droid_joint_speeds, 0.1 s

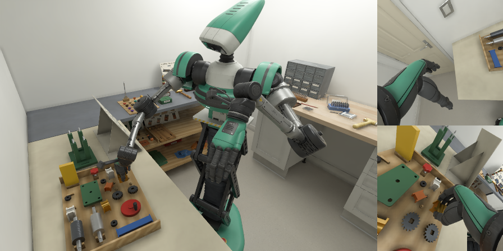R joints 52 24 -62 66 34 -115 144, 489 -256 931, -1 -1 -100, -39 -92 1, 23, tips 16 29 124, 22 67 125, 4 67 125, -12 64 121, -28 64 109. L joints 52 45 -27 114 48 -102 36, 495 226 1234, 0 0 -100, -100 0 0, 96, tips 15 12 123, 21 -106 124, 4 -106 125, -13 -107 122, -28 -104 102. Torso joints 414. Base. Camera 957 419 1631, -73 -48 -48, -55 83 2

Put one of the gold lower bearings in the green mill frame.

[0.61, 0.66, -0.69, 0.50, 0.96, -0.05, 0.18, 0.91, 0.000, 0.000, 0.000, 0.000, 0.000, 0.000, 0.000, 0.000, 0.000, 0.000, 0.000, 0.000, 0.000, 0.000, 0.000, 0.02, -0.02, -0.01, -0.01, -0.01, -0.02, 0.00, 0.00, 0.000, 0.000, 0.000, 0.000, 0.000, 0.000, 0.000, 0.000, 0.000, 0.000, 0.000, 0.000, 0.000, 0.000, 0.000, -0.004, 0.000, 0.000, 0.00]
